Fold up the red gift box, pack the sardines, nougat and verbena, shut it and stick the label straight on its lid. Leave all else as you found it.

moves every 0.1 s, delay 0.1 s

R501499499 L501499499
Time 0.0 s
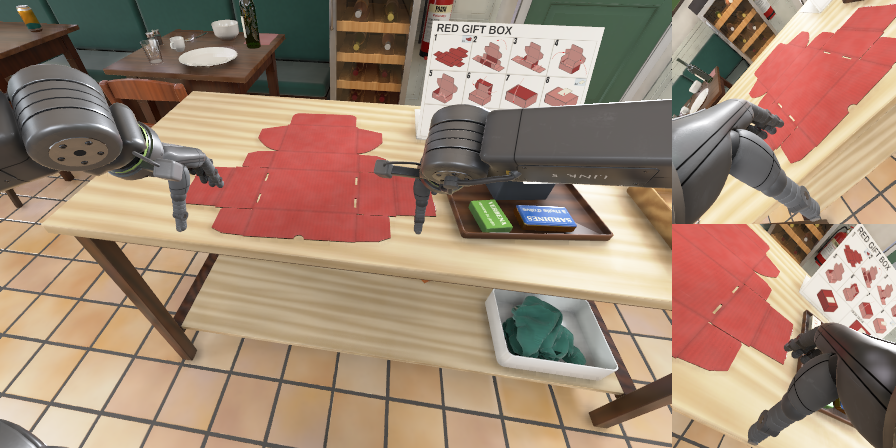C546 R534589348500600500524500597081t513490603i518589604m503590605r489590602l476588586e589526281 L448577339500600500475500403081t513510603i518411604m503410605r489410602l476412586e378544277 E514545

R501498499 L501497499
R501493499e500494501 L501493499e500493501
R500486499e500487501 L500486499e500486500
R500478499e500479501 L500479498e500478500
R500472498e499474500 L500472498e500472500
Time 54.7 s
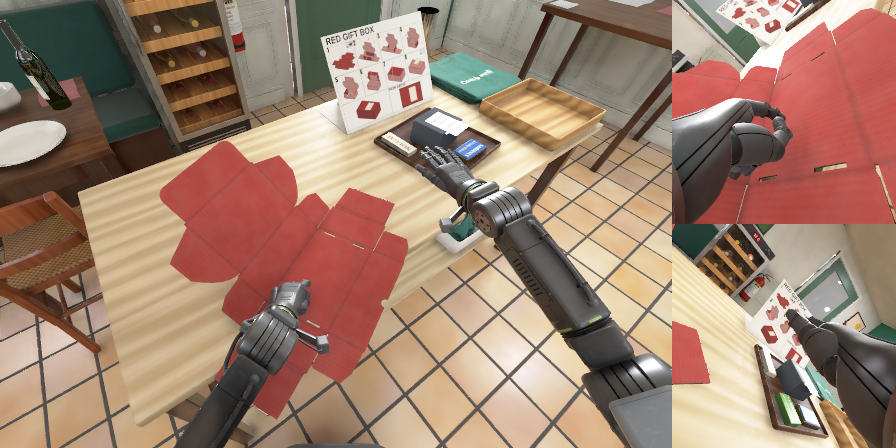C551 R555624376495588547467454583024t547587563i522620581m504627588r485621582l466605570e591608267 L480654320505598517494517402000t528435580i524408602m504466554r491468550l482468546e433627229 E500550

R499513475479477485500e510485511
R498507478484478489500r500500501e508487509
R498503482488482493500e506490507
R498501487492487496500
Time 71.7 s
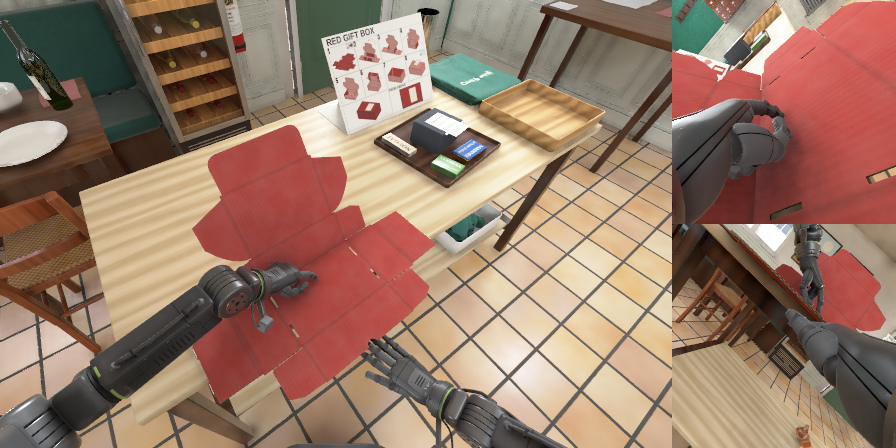C550 R524679295462586533434450556024t547587563i522618585m504629586r485622582l466604570e601609227 L476660333514599509433516427000t528435580i525405600m504466554r491468550l482468546e405613258 E500550

Li499504502
Li499505503
L500506500i499507503
Li499507504
Li499507503
R500501502 Li499507503
Li499509503
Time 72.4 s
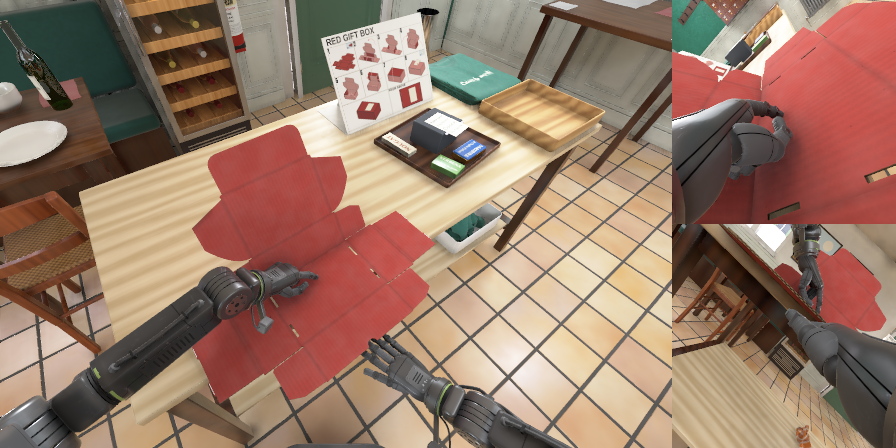C550 R523678295462586533434450556024t547587563i522618585m504629586r485622582l466604570e600610228 L476660333514598510433517427000t528435580i525404600m504466554r491468550l482468546e404613258 E500550

Li499510504
hold
Li498510504
hold
Li498511504
L499505501i498512504
L497502502
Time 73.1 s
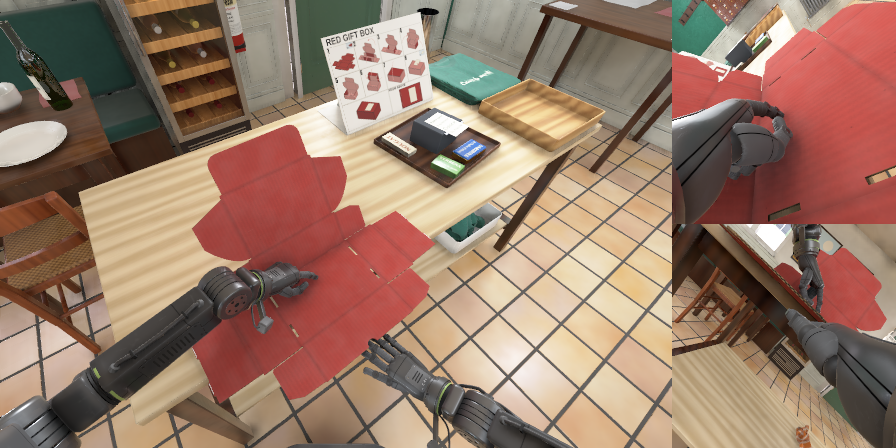C550 R523679296462586533434450556024t547587563i522618585m504629586r485622582l466604570e600610229 L476660333514598510433517427000t528435580i524404601m504466554r491468550l482468546e404613258 E500550

L495500505
L493501507i498512504
L493499507
L495494503
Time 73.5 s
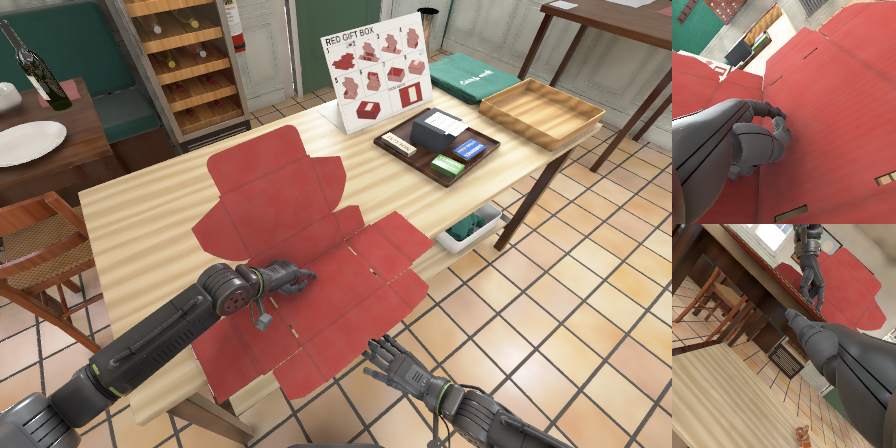C550 R523679296462586533434450556024t547587563i522618585m504629586r485622582l466604570e600610228 L475660334514599509433516428000t528435580i526408602m504466554r491468550l482468546e404612259 E500550

L499492497i496509502
L506492489i496508502
L508495486i498503500
L507497489500500500500i501494499
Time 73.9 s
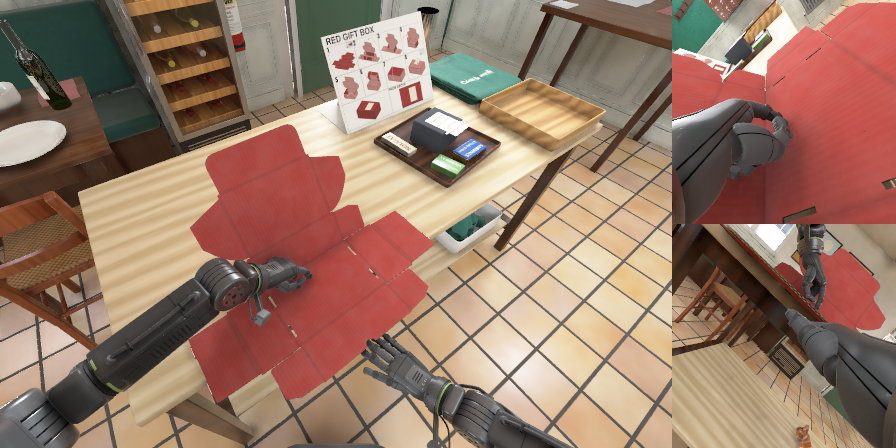C551 R523679295462587533434450557024t547587563i522618585m504629586r485622582l466604570e600610228 L475658334512599508433514427000t528435580i522417605m504466554r491468550l482468546e403612259 E500550

Li502491498
Li502492498
Li501496498
Li501498499
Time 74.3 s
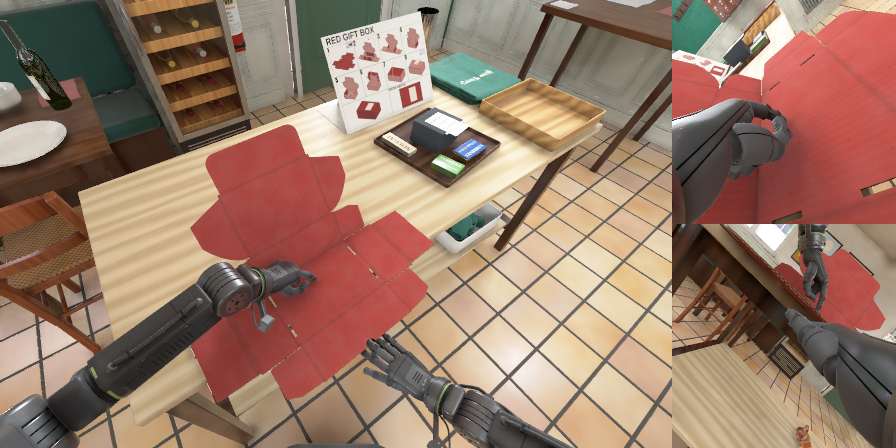C550 R523679295462587533434450556024t547587563i522618585m504629586r485622582l466604570e600610228 L476657331512599508433514427000t528435580i523410603m504466554r491468550l482468546e404613258 E500550

hold
hold
hold
L500500498
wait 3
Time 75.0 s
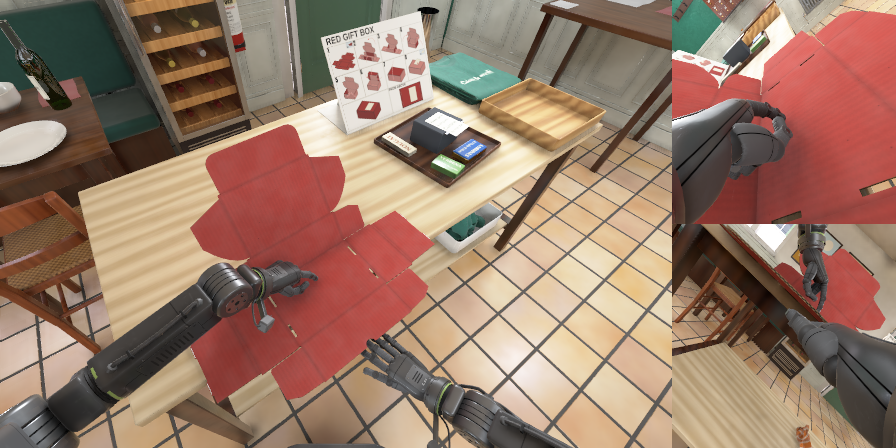C551 R523679295462587533434450557024t547587563i522618585m504629586r485622582l466604570e600610228 L477657331512599508433514427000t528435580i524408602m504466554r491468550l482468546e404613257 E500550

hold
R505500496500498500500 L502504495500499500500
R509499493 L504509492500498500500
R509494493500498500500 L504513492
R505488496 L503514494
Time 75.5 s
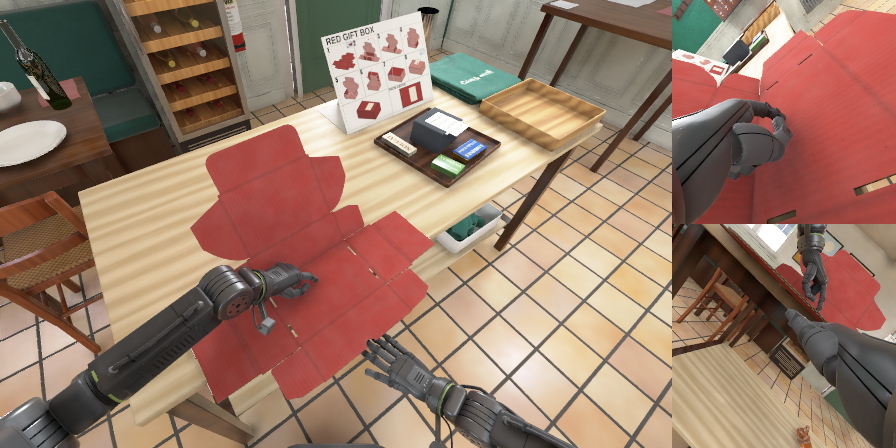C551 R524679294462587532434450556024t547587563i522618585m504629586r485622582l466604570e601609228 L477658330512599508433514427000t528435580i524408602m504466554r491468550l482468546e404613256 E500550

R500477501 L501511497
R497467504
R494461509 L500508499i501504502
R492461512 Li501505502
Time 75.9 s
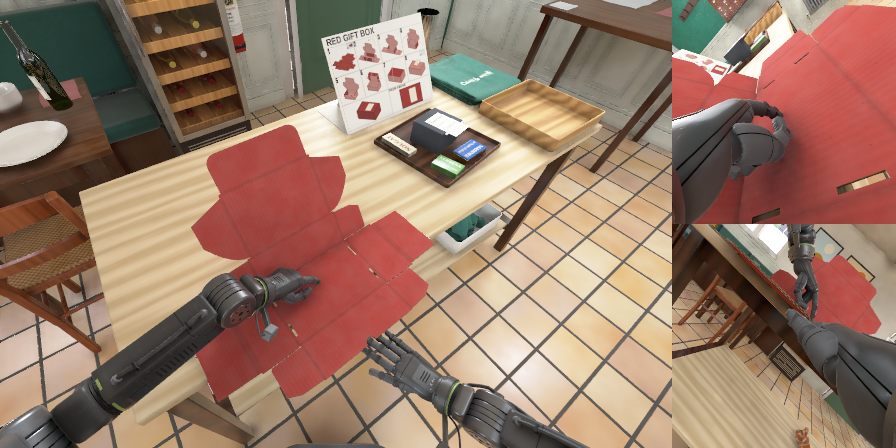C550 R525673295462587532433450555023t547587563i522618585m504628586r485621583l466604570e604606228 L478661330514599510435516426000t528435580i523403600m504466554r491468550l482468546e405615256 E500550

R492471511 Li502506502
Rm500504496 Li502507503
Li502512505
Li502513506
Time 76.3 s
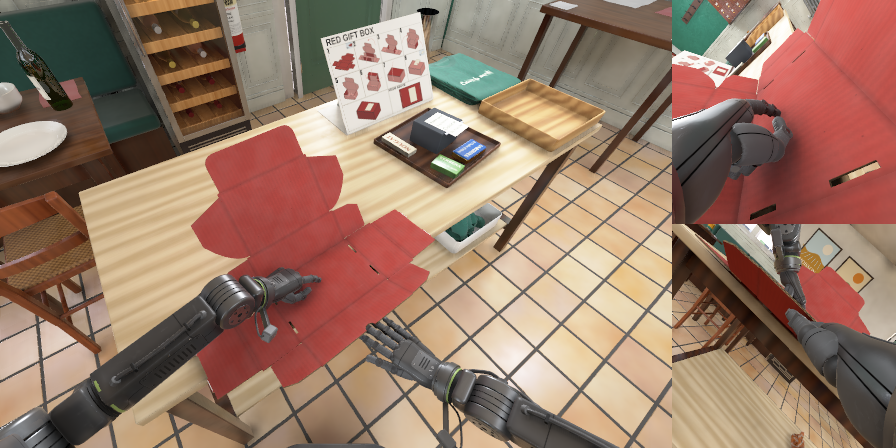C550 R523663297462587532433450555022t547587563i522618585m503625590r485620584l466604570e606604229 L478660330515598510435517426000t528435580i523400598m504466554r491468550l482468546e405614255 E500550

Rm500504496r500502497 Li502514506
Rm500505495 Li502515506
R499498502m500506493r500503496 Li502516506
R496492509500499499500m501507492 L501508500497500503500i502517506
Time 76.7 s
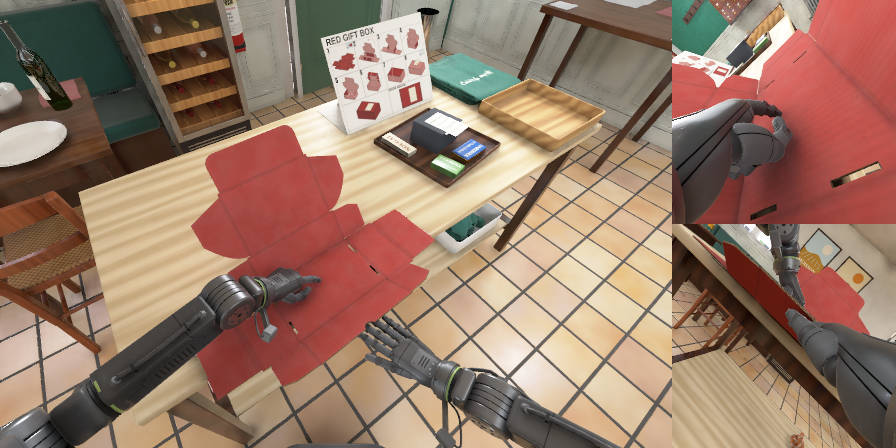C550 R523663297462587531433450556022t547587563i522618585m503625591r485619584l466604570e606604229 L478660330515598511435518426000t528435580i524401599m504466554r491468550l482468546e405614255 E500550

R492484518499499498500m501507491r500504495 L502509501i503515505
R488480525497499496500m500507491 L502509502497501503500i502516505
R484481529496499495500m499507490 L500508503497504504500i502516505
R481485531495499493500m498508489r499503497 L498508504497506504500
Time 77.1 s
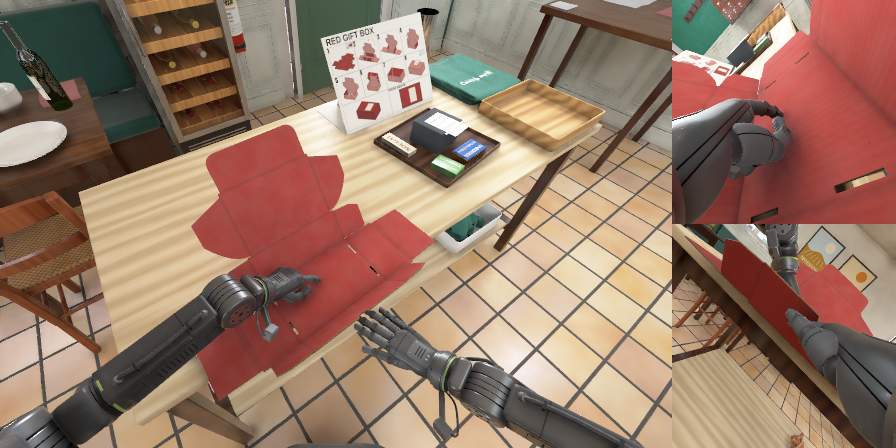C550 R521660301463588530432453556022t547587563i522618585m505625590r486621581l466604570e607604233 L478660330515598511435518426000t528435580i524404600m504466554r491468550l482468546e405615255 E500550

R480488531494500492500i500499500r499503497 L496508505497508504500i501515505
R479493530493500491500i501502497m497508488r500499502 L495508506497510503500i501516505
R480498528491500490500m496507489r500497504 L494509507497510503500i500516505
R482503524492500490500m496506490 L494509507497509503500i499516505e494489519
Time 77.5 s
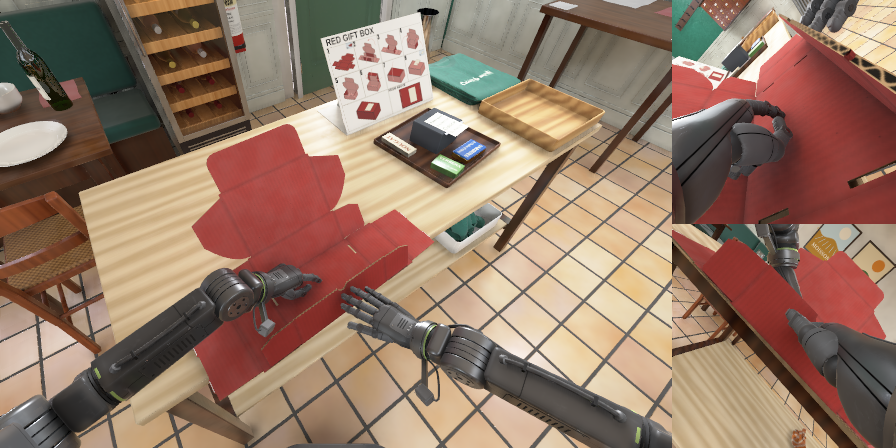C550 R516656311471593524428462558023t547587563i522617586m506629585r485625578l466604570e603606245 L477660332515598510430518430000t528435580i526406601m504466554r491468550l482468546e404613259 E500550

R486507519493500491500m497504492 L494509506498507504500i498516504
R491510513m497503493 L496508504498505504500i498517504
R495512507m498503493 Li496517504
R498511504498500498500m498502494
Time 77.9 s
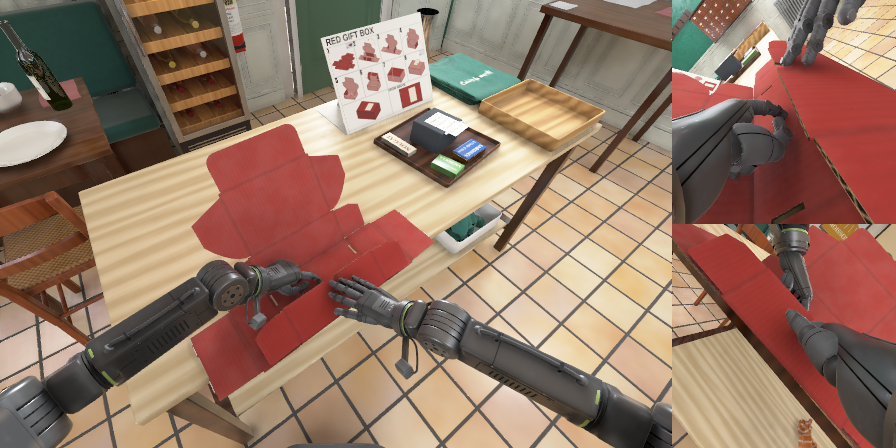C550 R511657317480596517425473560026t547587563i522618585m504634580r485622581l466604570e598609254 L476660334516598509425518437000t528435580i529407601m504466554r491468550l482468546e401609263 E500550

Rm498501496r499499501 L497509500i495516505
Rm499500498
Rm499499499r499497504 Li495516505
Rm499499499r499496504
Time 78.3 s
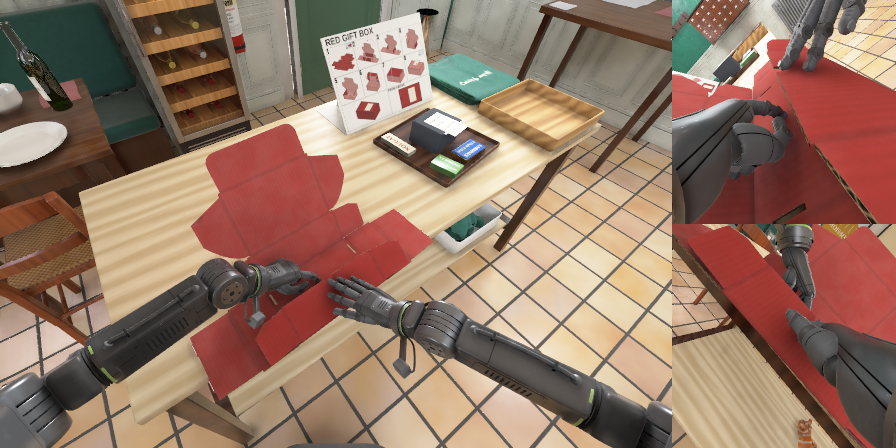C550 R511658317479596518425472560027t547587563i522618585m503636576r485625578l466604570e597609254 L476660335516598509424518438000t528435580i528407602m504466554r491468550l482468546e401609264 E500550

Rm499499500r499496505 Li494517504
Ri500499500m499498500
R502501498498500499500i500502497m499498501r499496505 Li494517504
R508495490500500501500m499498500r499494506 Li494518504
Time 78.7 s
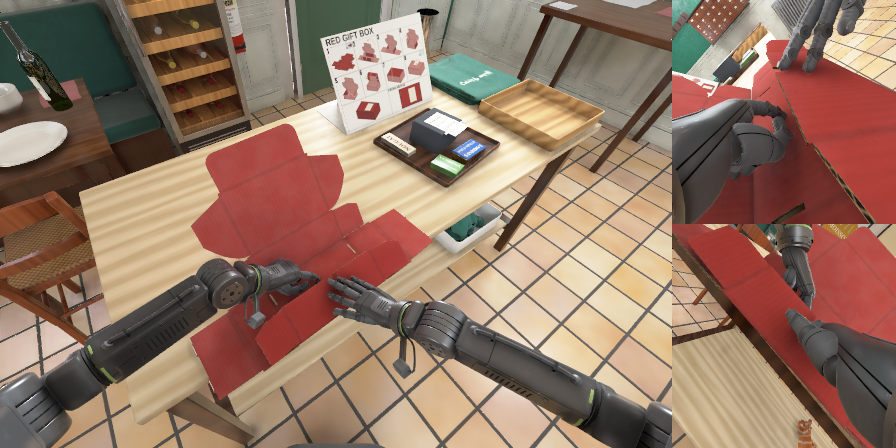C550 R511658317479596518425472560026t547587563i522617586m503636575r485624579l466604570e597609254 L476660334516598509424518438000t528435580i527407601m504466554r491468550l482468546e401609264 E500550

R516492481502500505500i500504495m499497503r499494507 Li493518505
R522493472506499509500m500497504r500494506
R527496466507499510500m501497506r500495505
R530501463506499509500m501497507r500500501 Li492519505
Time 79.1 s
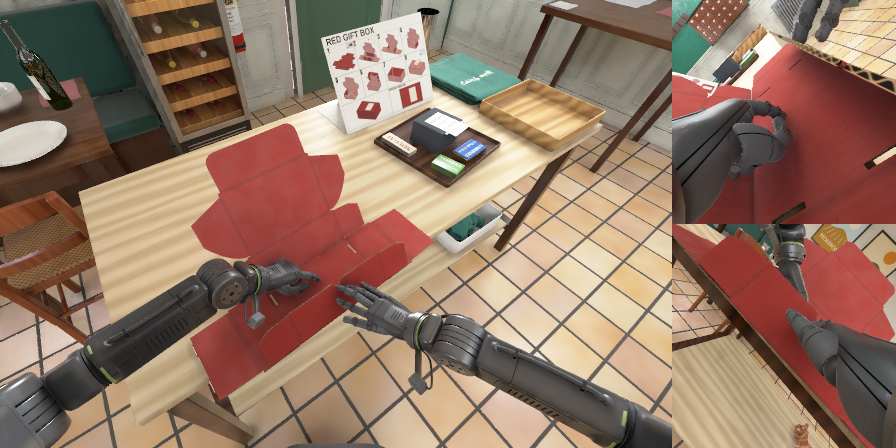C550 R517656309471593524427463557026t547587563i522618584m503633578r485618586l466604570e605605244 L476660334516598508423518438000t528435580i526407602m504466554r491468550l482468546e401609264 E500550

R533497468i500499500m501497506r500503497 L497507501
R538486477501500501500m501497505r500504496 L497505500497498504500i492519504
R539473492499500498500 L498497497497494504500
R537464507497501496500i501504495 L499484491497489503500i493519504
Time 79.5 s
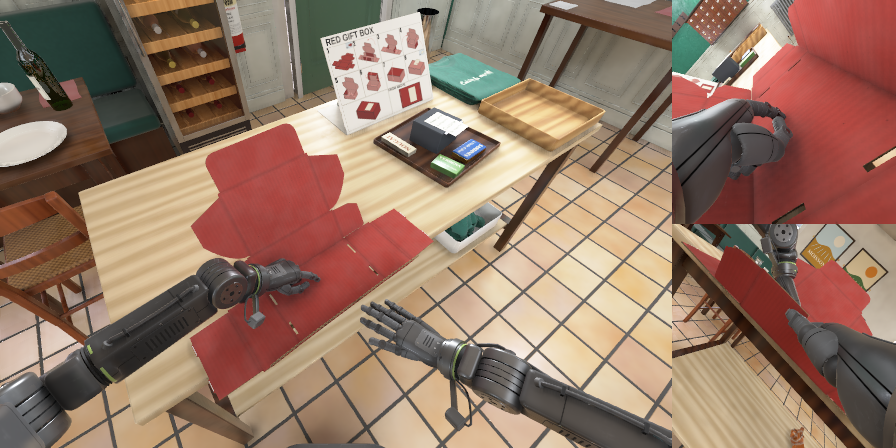C550 R528652301468591526429458556023t547587563i522616587m504629585r485619585l466604570e614594235 L476659334516598508424517437000t528435580i523409602m504466554r491468550l482468546e401609263 E500550

R527461523496502496500 L493476485499487502500
R515463537495504495500 L484475479500489500500i497513502
R504467547495506494500 L473480476502494499500i503495500
R496470554494507494500 L466487474503498497500i505488498
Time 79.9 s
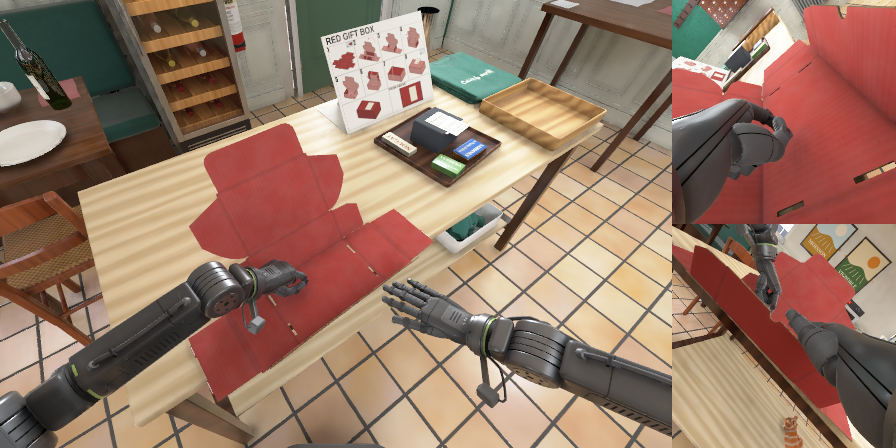C551 R535641308472593523428464560024t547587563i522618585m504629586r485619585l466604570e619584240 L474653329514599509432516429000t528435580i518427606m504466554r491468550l482468546e399609258 E500550

R492472559494508494500 L462491473503500497500i506486497
R490472561494508494500 L460494473503501496500i503490497
R490472561494509494500 L460495473503501496500i502492498
R490472561495509494500 L460495473503502496500
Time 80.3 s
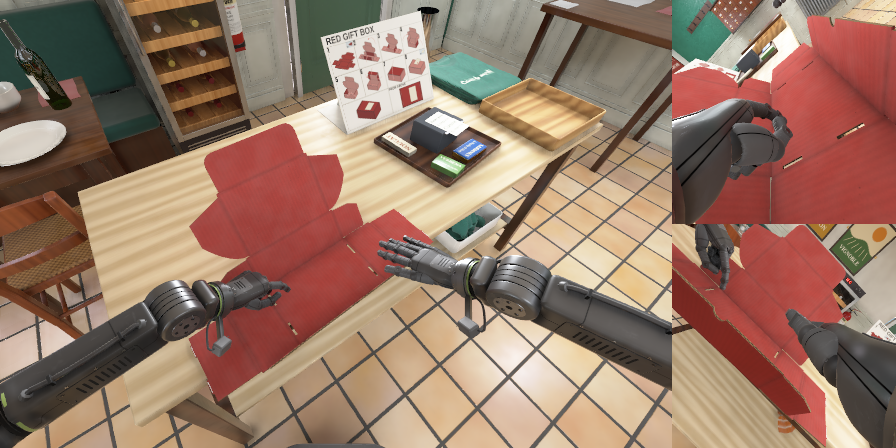C551 R534633327481596518432474568024t547587563i523618585m504629586r485619585l466604570e616587253 L462650320517598512433521429000t528435580i523412603m504466554r491468550l482468546e388601248 E500550

R490472561495509494500 L460494473503502496500i501497499
R490472561495509493500 L460494473503502496500
R491477551496507494500 L467495477
R494485532497505496500 L479497485
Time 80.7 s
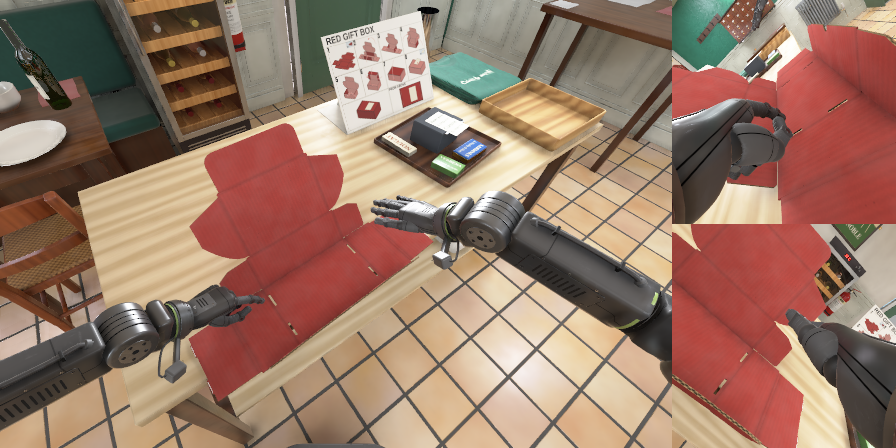C551 R531624346489599512437483576024t547587563i523618585m504629586r485619585l466604570e606591270 L449648312522596516433527431000t528435580i524408602m504466554r491468550l482468546e376586241 E500550

hold
hold
L500500498500500500500
hold
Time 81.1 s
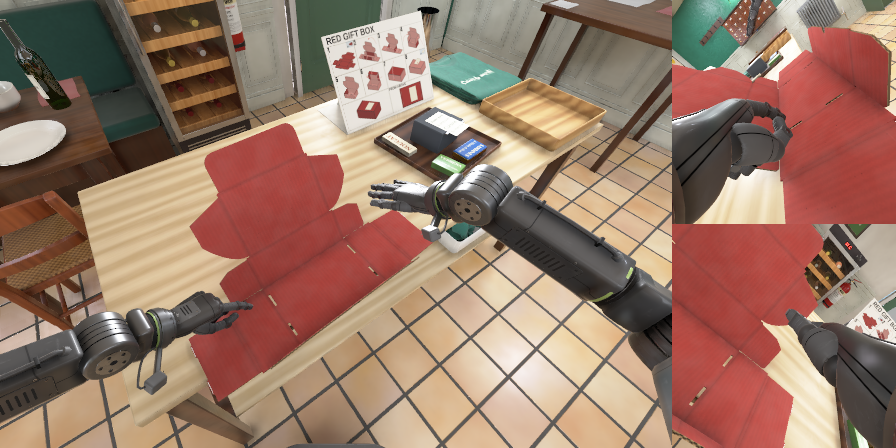C551 R531622352492599510439487578024t547587563i523618585m504629586r485619585l466604570e601590277 L445648310523596516433527431000t528435580i524408602m504466554r491468550l482468546e373578240 E500550

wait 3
L501499499
hold
hold
R501499499 B497502501
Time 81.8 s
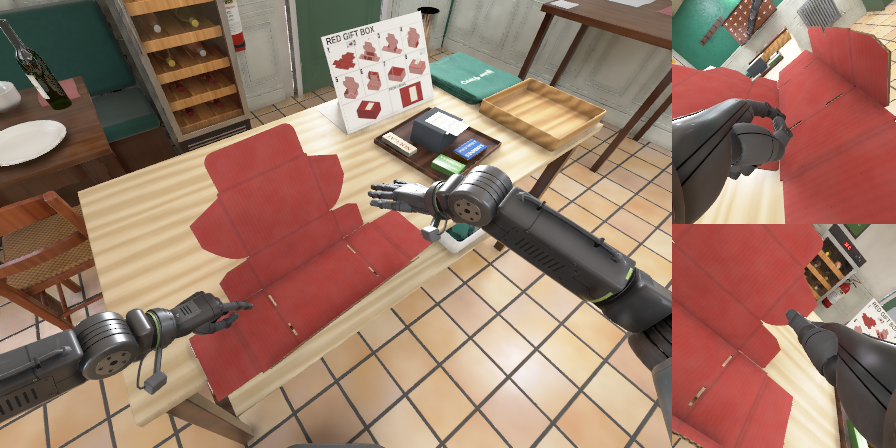C551 R530622352492599511439486578024t547587563i523618585m504629586r485619585l466604570e601590277 L445648310523596516433528431000t528435580i524408602m504466554r491468550l482468546e373578240 E500550

B489509505
B477519511
R497497495501500500500 B466528516
B459535519
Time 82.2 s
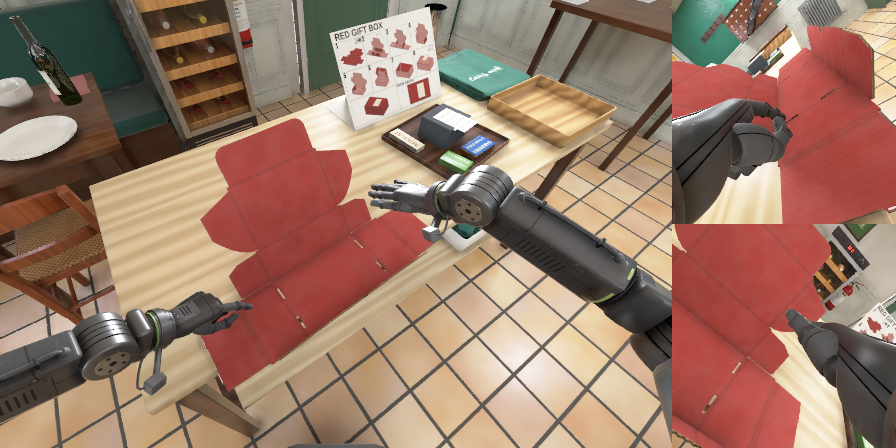C551 R530622351491599510439486578024t547587563i523618585m504629586r485619585l466604570e601590276 L444648309522596515433527431000t528435580i524408602m504466554r491468550l482468546e373578240 E500550

B455538520
R500500500 B455537520
B460532519
B469525515
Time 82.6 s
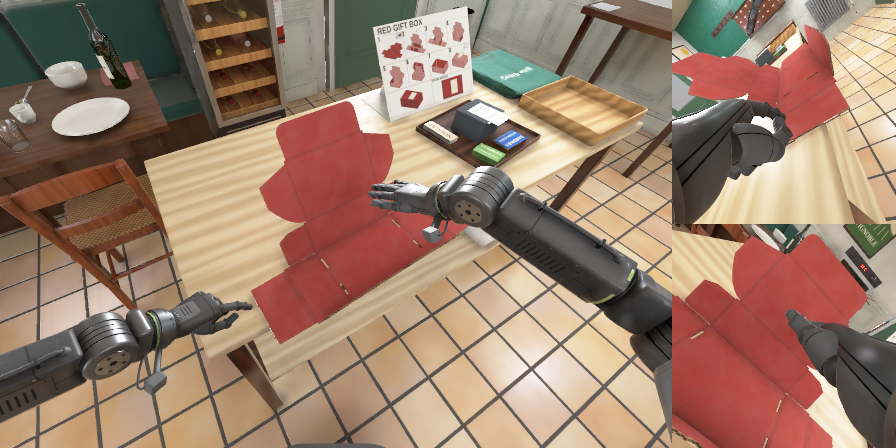C550 R531621352492599511439486578024t547587563i523618585m504629586r485619585l466604570e605591278 L446648310523596516433528431000t528435580i524408602m504466554r491468550l482468546e376578243 E500550

B480517510
hold
hold
hold
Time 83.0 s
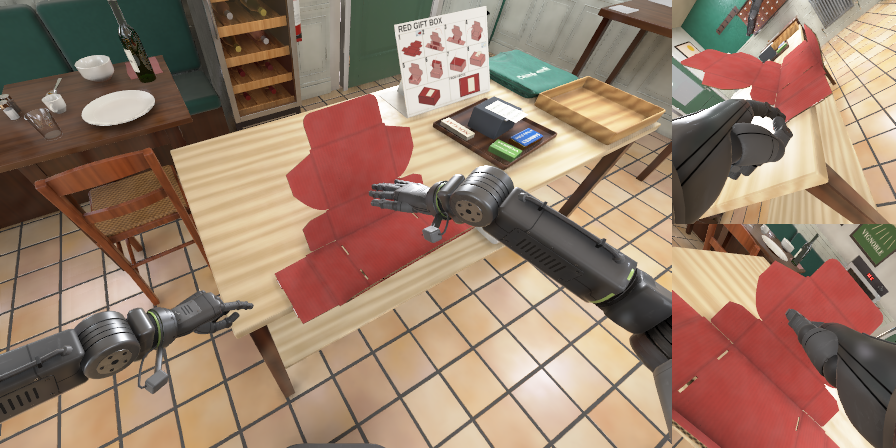C550 R531621353492599512439486578024t547587563i523618585m504629586r485619585l466604570e603591278 L446648311523596516433528431000t528435580i524408602m504466554r491468550l482468546e374579241 E500550

hold
hold
hold
hold
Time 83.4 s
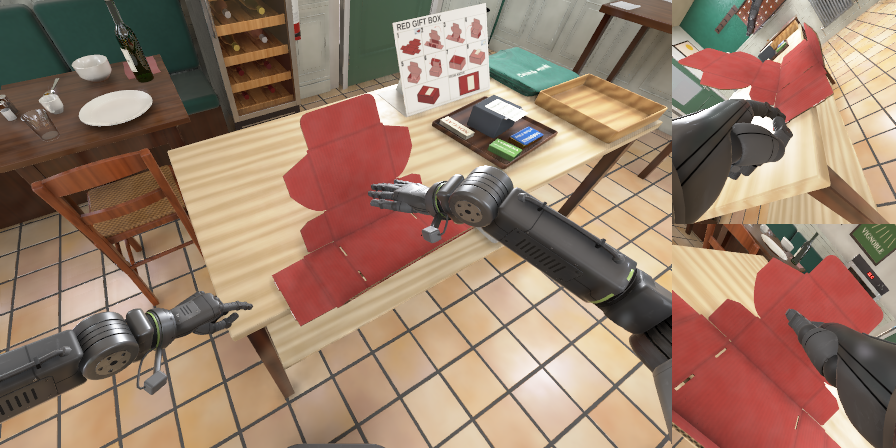C551 R531622352491599511439486578024t547587563i523618585m504629586r485619585l466604570e601591277 L445648310523596516433528431000t528435580i524408602m504466554r491468550l482468546e373578240 E500550

hold
hold
hold
hold
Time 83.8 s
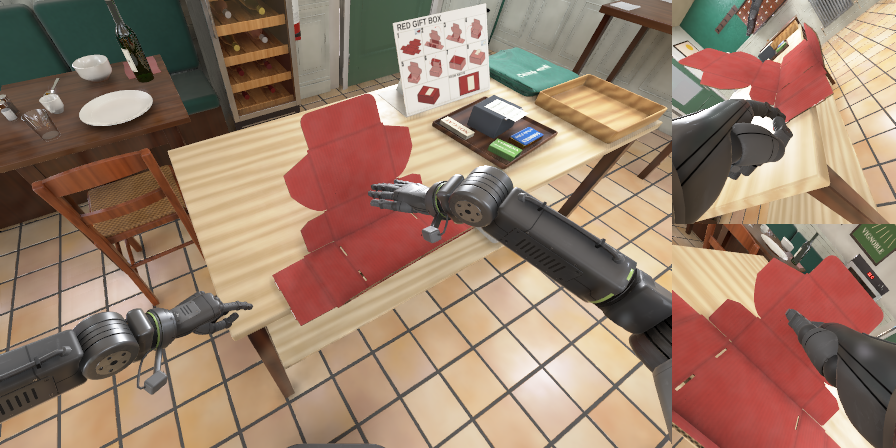C551 R531622352491599511439486578024t547587563i523618585m504629586r485619585l466604570e601590276 L445648310523596516433527431000t528435580i524408602m504466554r491468550l482468546e373578240 E500550

hold
Rt511492504i499498502m500497502
Rt519470518i497488510m499488510r501499501l500499501
Rt510444533i496478516m499474516r503488510l503495506
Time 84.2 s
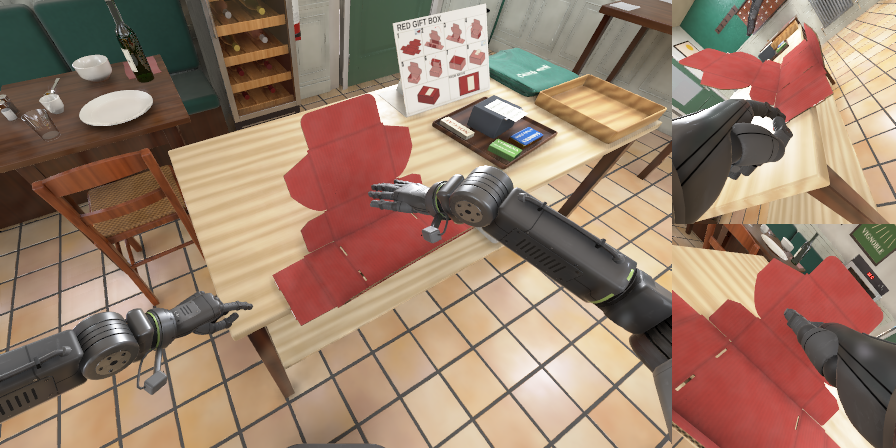C551 R531622352491599511439486578025t551584564i522616587m504627587r485619585l466604570e601591277 L445648310523596516433528431000t528435580i524408602m504466554r491468550l482468546e373578240 E500550

Rt480426538i496477515m499473515r504476515l506492509
Rt455428526i498484509m500473510r503478513l509487512
Rt457454512r502485506l507491508
Rt473473499r501494502
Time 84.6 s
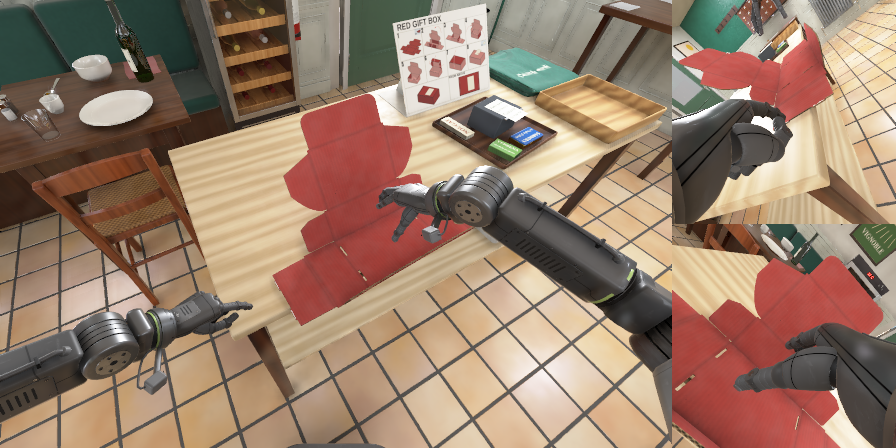C551 R531622352491599511439486578078t527501606i518589604m503593605r489595601l475592583e601591277 L445648310523596516433528431000t528435580i524408602m504466554r491468550l482468546e373578240 E500550

Rr500495501l502496503
Rt493494498m500499500l501498501
Rm500499500r500498500 Le502506495
Le505513488
